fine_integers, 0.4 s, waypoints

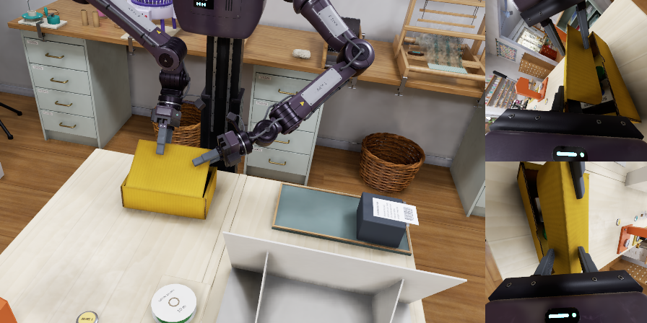R 490 -61 126, 57 0 -82, 82 0 57, 46. L 519 46 123, 50 -81 -31, -50 2 -87, 8. Base. Camera 1446 263 804, -81 -8 -57, -15 99 8
48994,-6145,12637,18729,18763,5801,4623,51907,4614,12267,-11645,21889,-18053,752,0,0,0

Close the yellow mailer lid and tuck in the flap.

48329,-6184,10456,17644,17675,7123,4184,51194,4572,10809,-9850,20848,-18446,45,0,-9,-7
